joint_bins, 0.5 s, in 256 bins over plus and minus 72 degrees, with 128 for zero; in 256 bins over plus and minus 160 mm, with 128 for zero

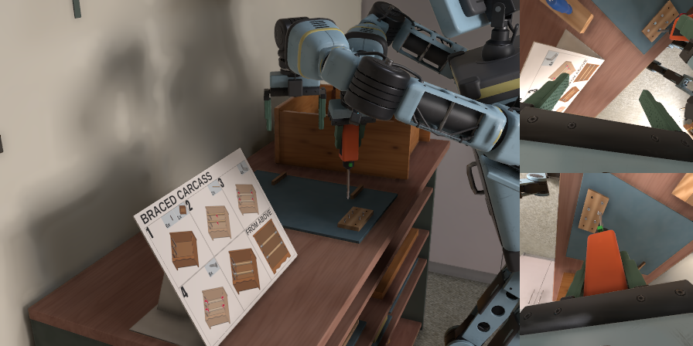R joints 138 7 -105 101 -70 93 -23, 408 -32 244, 10 -32 -94, 94 34 -1, 42. L joints 132 22 -94 78 -69 99 -22, 523 113 331, -1 -1 -100, -98 -19 1, 110. Torso joints 465. Base. Camera 318 1486 750, 19 -91 -36, -98 -20 -2

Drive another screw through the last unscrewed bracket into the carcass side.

123 126 124 128 124 124 133 74 128 129 128 128 128 129 127 255 128 128 128 128
